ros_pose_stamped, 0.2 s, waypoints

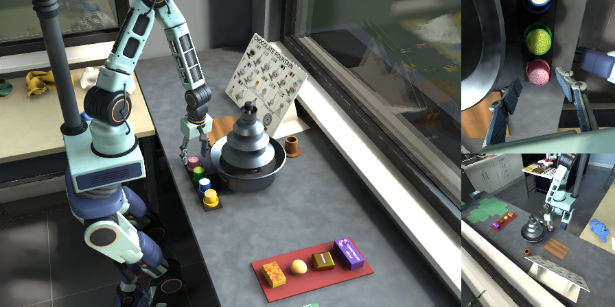R 309 64 830, -4 16 -99, -97 -24 0, 70. Base. Camera -76 -1336 1971, 28 74 -62, 94 -35 0
pose: {position: {x: 0.3090, y: 0.0644, z: 0.8298}, orientation: {x: -0.786, y: 0.613, z: 0.067, w: 0.050}}
gripper: {position: 0.0700}
base: {forward: 0.0000, left: 0.0000, turn_left: 0.000}

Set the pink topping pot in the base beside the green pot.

pose: {position: {x: 0.3088, y: 0.0618, z: 0.8749}, orientation: {x: -0.787, y: 0.614, z: 0.049, w: 0.036}}
base: {forward: 0.0000, left: 0.0001, turn_left: 0.000}
